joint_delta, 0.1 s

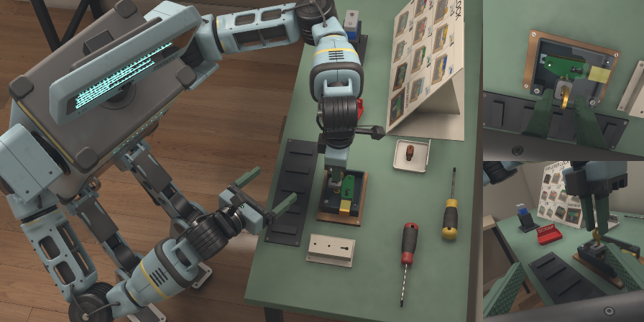R joints 82 16 -51 106 -92 44 -30, 478 123 965, 2 99 -14, 100 -2 0, 100. L joints 138 46 -97 94 -79 93 78, 553 261 938, 0 -1 -100, 51 -86 1, 26. Torso joints 324. Base. Camera 1153 -528 2355, -45 38 -81, 73 68 -9

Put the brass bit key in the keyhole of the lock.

R502498500500500501500500 L548525504553536529532500 T499 B500500500
